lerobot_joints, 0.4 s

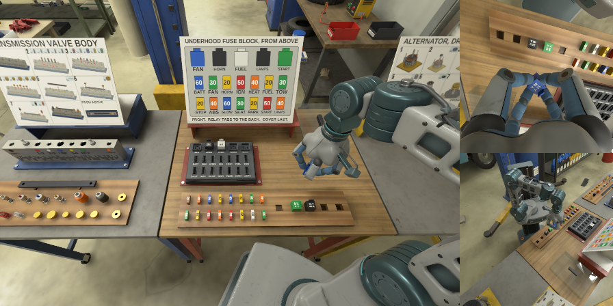R joints 36 -86 -3 112 0 72 -38, 388 133 171, 0 -1 -100, 4 100 -1, 22, tips 0 -20 157, 20 0 156, 0 21 157, -21 0 157. Torso joints 574. Base. Head 29 54. Camera 3 198 676, 51 28 -81, 48 -88 0
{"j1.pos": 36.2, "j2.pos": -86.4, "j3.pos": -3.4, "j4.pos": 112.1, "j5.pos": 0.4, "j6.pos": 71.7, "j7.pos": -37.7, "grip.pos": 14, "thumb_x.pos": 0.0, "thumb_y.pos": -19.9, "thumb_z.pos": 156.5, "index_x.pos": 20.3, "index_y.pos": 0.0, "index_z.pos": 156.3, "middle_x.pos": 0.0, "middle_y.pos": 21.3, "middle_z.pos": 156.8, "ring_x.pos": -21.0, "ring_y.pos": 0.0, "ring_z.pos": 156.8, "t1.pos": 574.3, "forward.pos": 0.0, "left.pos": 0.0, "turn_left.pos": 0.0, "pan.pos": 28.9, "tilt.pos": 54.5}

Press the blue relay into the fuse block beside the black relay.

{"j1.pos": 23.2, "j2.pos": -83.9, "j3.pos": 5.1, "j4.pos": 102.4, "j5.pos": -0.2, "j6.pos": 72.5, "j7.pos": -10.5, "grip.pos": 5, "thumb_x.pos": 0.0, "thumb_y.pos": -6.7, "thumb_z.pos": 150.1, "index_x.pos": 1.1, "index_y.pos": 0.0, "index_z.pos": 146.7, "middle_x.pos": 0.0, "middle_y.pos": 1.0, "middle_z.pos": 146.2, "ring_x.pos": -0.7, "ring_y.pos": 0.0, "ring_z.pos": 146.2, "t1.pos": 574.3, "forward.pos": 0.0, "left.pos": 0.0, "turn_left.pos": 0.0, "pan.pos": 28.9, "tilt.pos": 54.4}
